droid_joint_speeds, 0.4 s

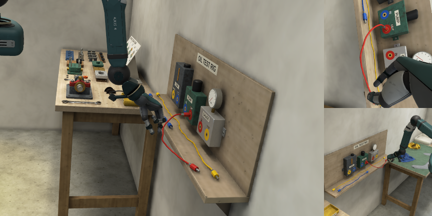R joints 25 62 109 -38 -45, 558 -250 95, 8 -51 -85, 99 16 0, 7, tips 16 31 124, 16 62 125, 7 43 74. Torso joints 938. Base. Camera -60 -1260 584, 50 80 -32, 86 -49 13

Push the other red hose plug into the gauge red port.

[0.17, 0.45, -0.76, -0.02, -0.55, 0.93, 0.000, 0.000, 0.000, 0.000, 0.000, 0.000, 0.000, 0.000, 0.000, 0.000, 0.000, 0.000, 0.000]
